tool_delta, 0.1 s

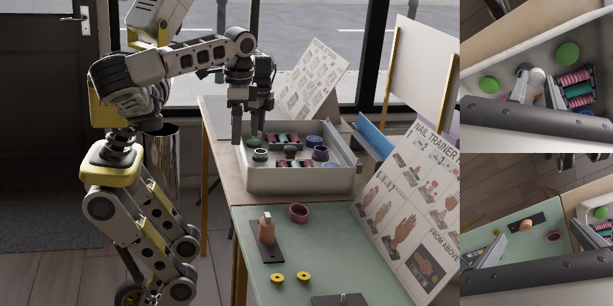R 31 475 1172, 0 100 0, 0 0 100, 110. L 109 630 1556, -1 100 1, 51 0 86, 29. Base. Camera 740, 2 42 91, 100 -4 0

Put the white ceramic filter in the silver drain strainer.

R500500500500500500500 L478483520500499500490 B500500500
